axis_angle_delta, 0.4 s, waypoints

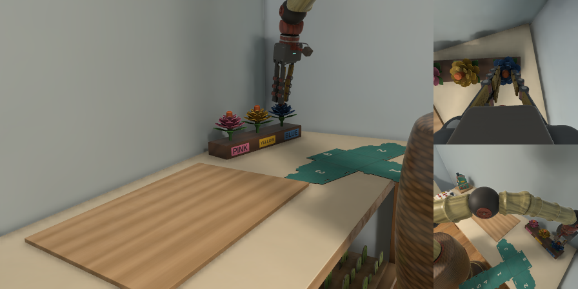R 771 -423 149, 17 -2 -99, -7 -100 0, 28. Base. Camera -35 701 350, 69 -68 -26, -71 -70 -5

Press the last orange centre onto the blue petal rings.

position: 0.1 -0.1 -0.1; rotation: 0.30 0.95 -0.02 2.7
base: 0.0 0.0 0.0
